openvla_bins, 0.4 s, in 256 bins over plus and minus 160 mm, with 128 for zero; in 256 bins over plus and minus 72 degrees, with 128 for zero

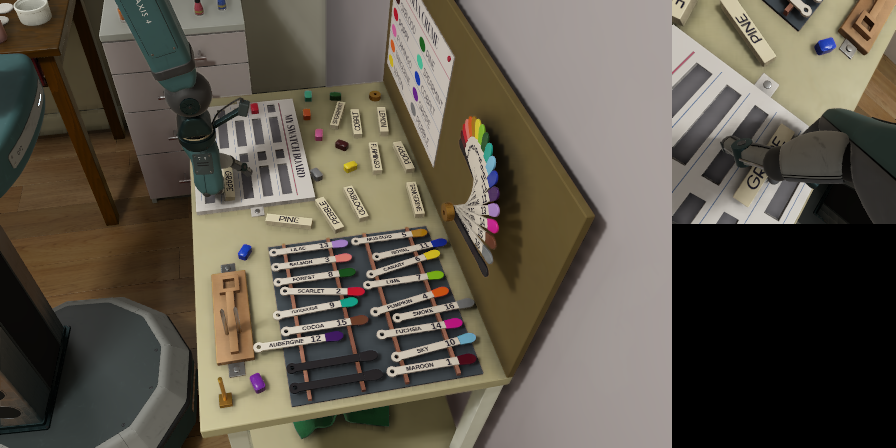R -233 -84 1162, -5 8 100, 4 100 -8, 0, tips 76 34 110, 20 42 119, 5 40 64. Base. Camera 1633, 2 -67 -75

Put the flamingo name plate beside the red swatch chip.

128 121 121 128 128 128 0 124 131 130 128 128 128 128 128 128 128 128 128
